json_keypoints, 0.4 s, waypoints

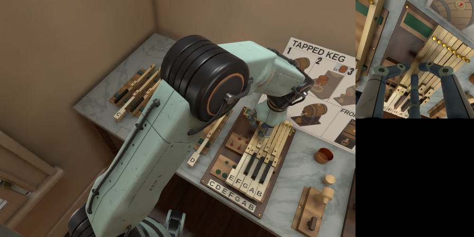R 385 -374 70, 5 3 -100, -37 -93 -5, 21, tips 0 -20 145, 16 9 144, -16 9 145. Base. Camera -52 -169 743, 54 12 -84, 17 -98 -2
{"arm": {"points": [379.6, -378.4, 189.4, 392.9, -355.2, 70.6, 377.4, -393.6, 68.6], "thumb": [0.0, -19.7, 144.7], "index": [15.8, 8.9, 144.4], "middle": [-16.1, 8.9, 144.8]}, "base": [0.0, 0.0, 0.000]}

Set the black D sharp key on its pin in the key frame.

{"arm": {"points": [445.8, -241.8, 204.5, 457.4, -217.8, 85.3, 440.1, -259.9, 83.9], "thumb": [0.0, -21.4, 146.7], "index": [18.5, 10.7, 146.8], "middle": [-18.6, 10.9, 147.0]}, "base": [-0.2, 0.0, 0.000]}
